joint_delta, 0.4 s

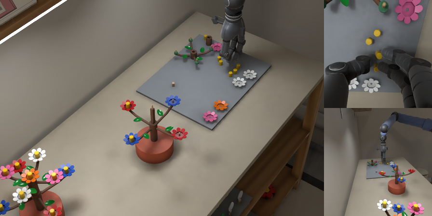R joints 121 56 -131 113 -72 10 -111, 675 -423 54, -1 -2 -100, -28 -96 2, 3, tips 0 -13 177, 15 15 179, -15 10 177. Torso joints 551. Base. Camera 306 1153 1390, 27 -65 -71, -93 -36 -3

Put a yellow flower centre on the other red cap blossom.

R512497495499498509500497t500503499i500496498m500500500 B500500500
